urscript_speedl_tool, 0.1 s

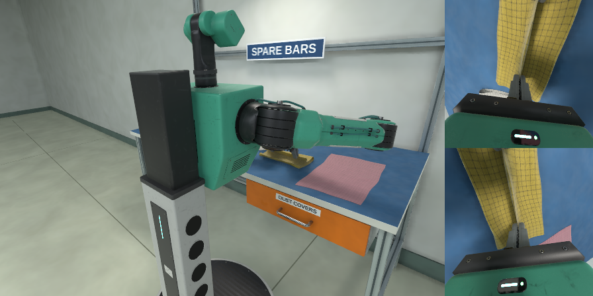R 346 493 1132, 28 92 27, 67 -39 63, 3. L 250 494 1236, 28 92 27, -67 39 -63, 2. Base. Camera 1332, -2 36 93, 100 5 0

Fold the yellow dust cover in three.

speedl(in_tool([0.000, -0.020, 0.015, -0.07, 0.01, 0.00]), a=5) # right
rq_move(242) # right
speedl(in_tool([0.003, 0.024, 0.009, 0.03, -0.01, 0.00]), a=5) # left
rq_move(255) # left
set_base([0.000, 0.000, 0.00])
